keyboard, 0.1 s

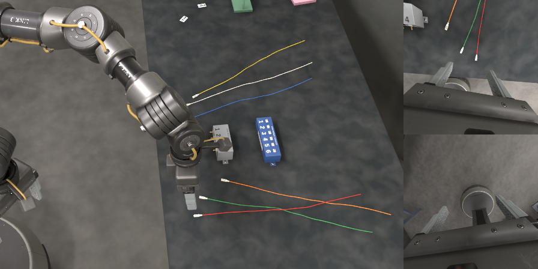R -351 1047 636, 0 100 0, -51 0 -86, 110. L 3 1137 767, 10 100 0, 0 0 -100, 80. Camera 1229, 2 78 63, 100 -2 0

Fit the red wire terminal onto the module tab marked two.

L> d7 f13 s3 x27
